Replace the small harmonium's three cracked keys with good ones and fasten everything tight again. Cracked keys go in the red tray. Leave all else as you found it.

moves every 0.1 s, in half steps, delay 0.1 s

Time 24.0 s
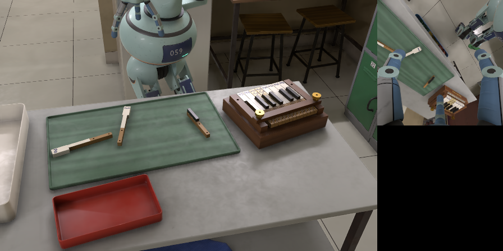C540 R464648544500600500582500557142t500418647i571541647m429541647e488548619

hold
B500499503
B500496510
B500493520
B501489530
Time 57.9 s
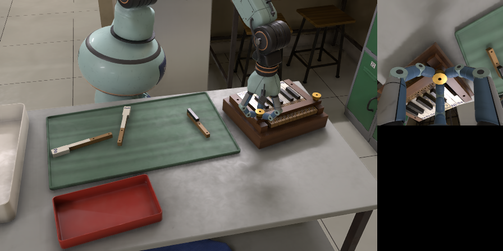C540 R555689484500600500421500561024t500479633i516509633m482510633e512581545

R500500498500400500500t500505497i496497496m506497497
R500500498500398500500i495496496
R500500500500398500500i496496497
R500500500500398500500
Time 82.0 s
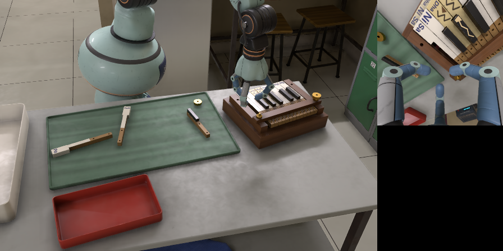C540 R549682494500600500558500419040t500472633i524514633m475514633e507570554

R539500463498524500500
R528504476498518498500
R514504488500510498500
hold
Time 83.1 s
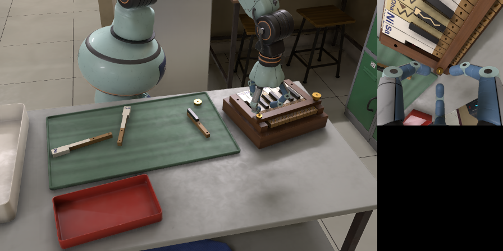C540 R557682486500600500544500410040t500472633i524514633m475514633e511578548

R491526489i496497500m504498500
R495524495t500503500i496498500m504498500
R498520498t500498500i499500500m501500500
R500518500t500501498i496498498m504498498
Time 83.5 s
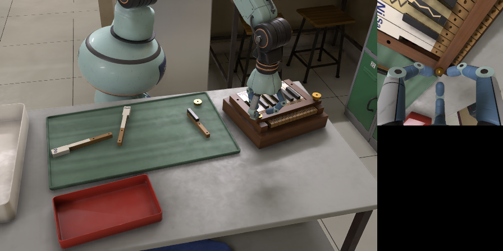C540 R556687484500600500544500410029t500478633i520511633m480511633e512580545

R500514500t500502500i499499500m502499500
R500512500t500503499i496498498m504498498
Rt500505498i493496496m507496496
Rt500501500i498499500m502499500
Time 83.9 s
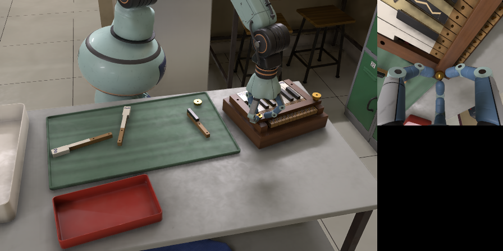C540 R556691484500600500544500410023t500480632i516509631m484510631e513582544

Rt500499501i503501502m498501502
hold
Rt500504501i497499502m503498502
Ri496498501m503498501
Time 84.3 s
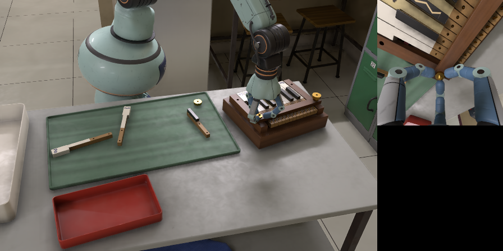C540 R556691484500600500544500410022t500480632i516509632m484509632e513582544

Rt500505500m504498500
Rt500505500i495497500m505497500
Rt500499500i499500500
Rt500500499i497498498m502499498
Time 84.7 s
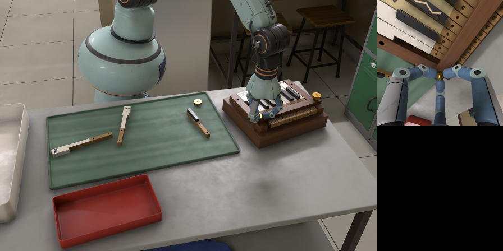C540 R556691484500600500544500410013t500485633i513507633m488507633e513582545

Rt500502497i495497496m504498496
hold
Ri496498497
hold
Rt500502499m503498498
hold
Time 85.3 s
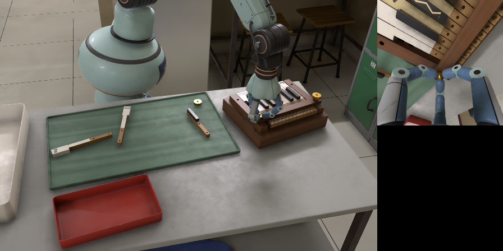C540 R556691484500600500544500410012t500485632i512507632m488507632e513582544

hold
R500494500500510500500
R500488500500520500500
R500484500500528500500t500503499
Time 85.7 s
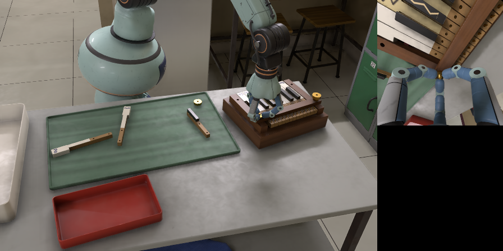C540 R556690484500600500539500408012t500485632i512506632m488506632e513582545

R500480498500534500500
R500480498500536500500m504498498
R500480500500536500500
R498482500500534500500
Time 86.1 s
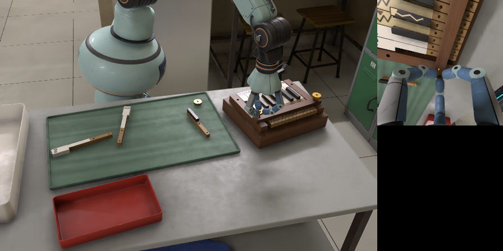C540 R556686484500600500514500401012t500485632i512507632m488506632e512580546

R496484499500534500500
R490488497500536500500
R484490496500536500500
R477496493500536500500
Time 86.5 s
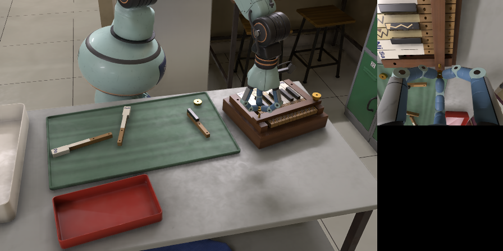C540 R554683483501600500487500401012t500485632i512507632m488506632e510578546

R473500490500536500500
R471502490500534502500
R471502490500534502500
R471504492500536500500
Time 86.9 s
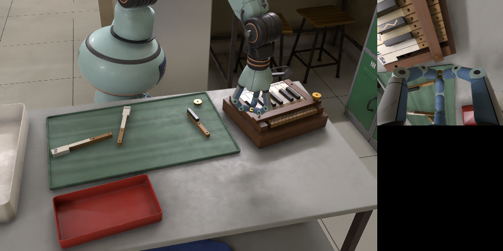C540 R548682481500600500461500408012t500485632i512507632m488506632e508576546

R471506492500536500500
R473510490500536500500
R477512491500536500500
R477514493500536500500
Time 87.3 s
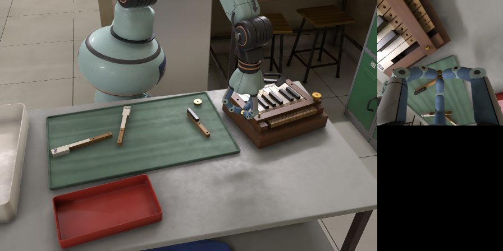C540 R542684479500600500437500423012t500485632i512507632m488506632e506576545

R478516495500534500500
R481520493500534500500
R483522494500536500500i497497499m504498497
R483524494500536500500
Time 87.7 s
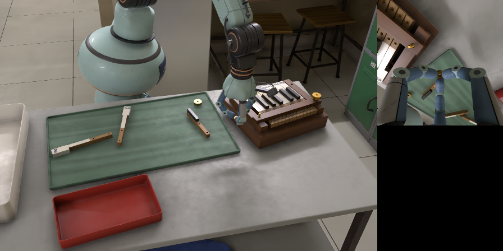C540 R538688478500600500418500442012t500485632i512507632m488506632e504576543

R484524496500536500500
R484526496500536500500
R484528496500534500500
R487526494500534500500
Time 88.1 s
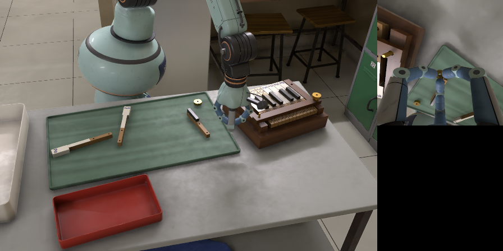C540 R534694477500600500405500470011t500485632i512506633m489506632e504579540

R487526494500536500500
R486528496500536500500
R486528496500536500500
R488526496500536500500
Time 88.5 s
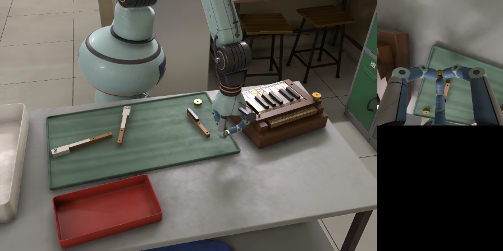C540 R531700476500600500400500494011t500485632i512506633m489506632e504581538

R492524497500534500500
R496522497500536500500
R498520500500536502500
R498520500500534502500i496498496m502498498
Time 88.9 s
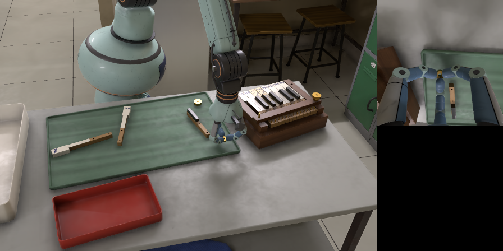C540 R529705475500600500402500521011t500485632i512506633m489506632e504584535

R500520500498532500500
R500516500498528500500
R500512500500522500500
hold
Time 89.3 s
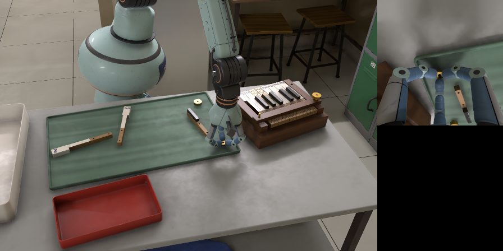C540 R529709475500600500411500545012t500485632i511506632m488506632e505586534

R500502500500504500500i497499499m504498498
hold
hold
Rt500502499i498499499m503498499
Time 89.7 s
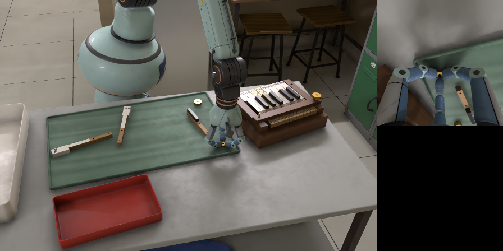C540 R529709475500600500411500546011t500486632i511506632m488506632e505586534

Rt500501499i499499499m501499499
Rt500499500i501500500m499501500
Rt500496500i503502500m497502500
Rt500494500i505503500m495503500
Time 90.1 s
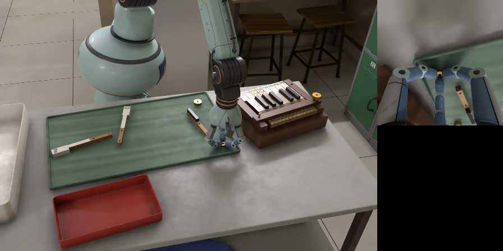C540 R529709475500600500411500546012t500485632i512506632m487506632e505586534

Rt500496500i505503500
Rm497502500
hold
hold
Ri501501500m500501500
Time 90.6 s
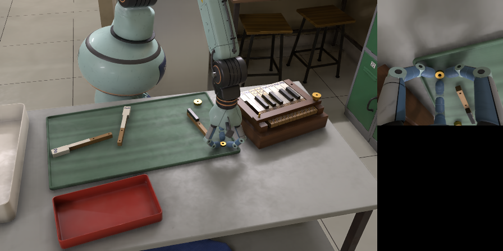C540 R529709475500600500411500546024t500480632i517510632m483510632e505586534

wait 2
R500488500t500493500i505503500m495503500
R500476500500498500500
R504464503m495503500
R513452506
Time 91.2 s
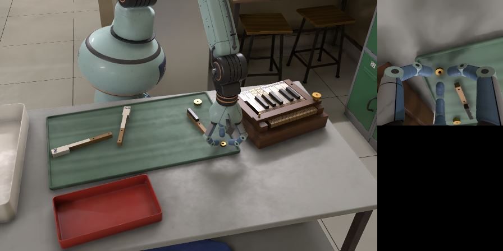C540 R530704476500600500411500545035t500474632i522512632m478513632e504584536

R531442512500498500500
R546432518
R556428522500498500500
R559430524
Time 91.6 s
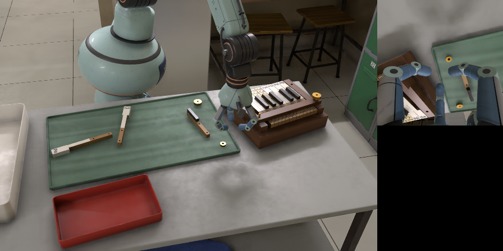C540 R539690479500600499410500544037t500473632i522513632m477513632e505577543

R567448527502498500500
R575468530
R584484534500498500500
R590494537500496500500
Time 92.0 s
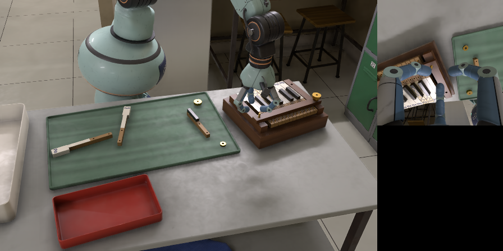C540 R555682486499600500410500543037t500473632i522513632m477513632e511577548

R594498537
R592500537
R590500537500498498500
R590498535
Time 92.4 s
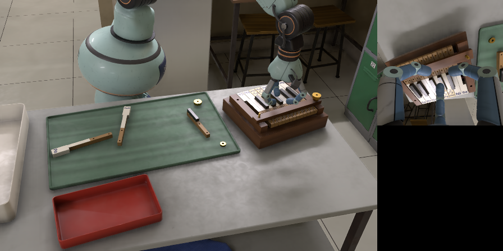C540 R573681493499600500409499542037t500473632i522513632m477513632e517582550

R590498535500498498500
R588500534
R579498531500498500500
R567498527
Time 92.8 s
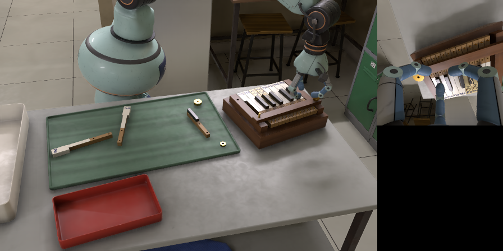C540 R593681501499600500408500540037t500473632i522513632m477513632e527591552

R552500521500498498500
R538500515
R519500507
hold
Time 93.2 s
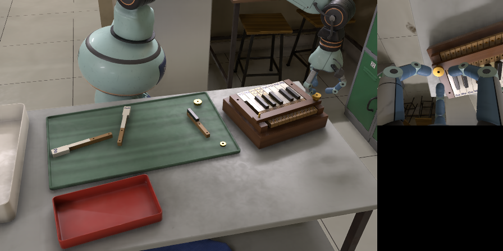C540 R603681505500600500408500539037t500473632i522513632m477513632e533600553

hold
hold
hold
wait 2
R499512508
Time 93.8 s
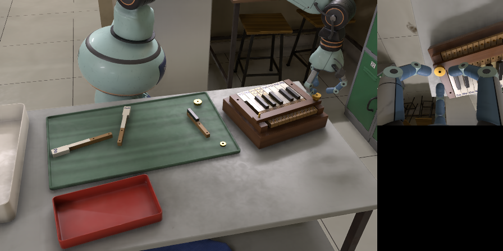C540 R604681505500600500408500539037t500473632i522513632m477513632e533600553

R498524514
R501526510
R499522504
R500520500
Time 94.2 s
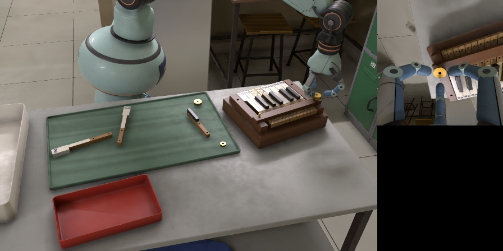C540 R603686507500600500408500539037t500473632i522513632m477513632e534600554

R500518500
R500514500
R500510500
R500506500
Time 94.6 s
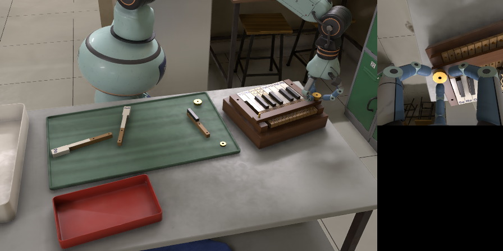C540 R603689507500600500408500539037t500473632i522513632m477513632e534601554

hold
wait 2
Rt500506500i496498500m504498500
hold
Ri496498500m504498500
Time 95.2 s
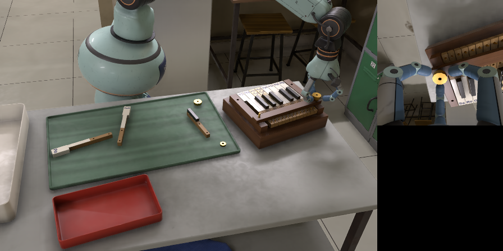C540 R603689507500600500408500539033t500476632i521512632m478513633e534602554

Rt500503500i496498500m504497500
Ri496498500m504497500
Rt500498500i496498500m504497500
Ri501500500m502499500
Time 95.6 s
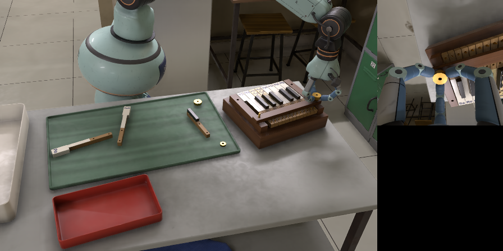C540 R603689507500600500408500539024t500479632i517510633m482510633e534602554

Rt500501499i498498498m503499498
Rt500505498i494497496m506497496
Rt500506497i492496495m508496495
Rt500503499i494497497m505497497
hold
R500500500500494500500
R500500500500484500500
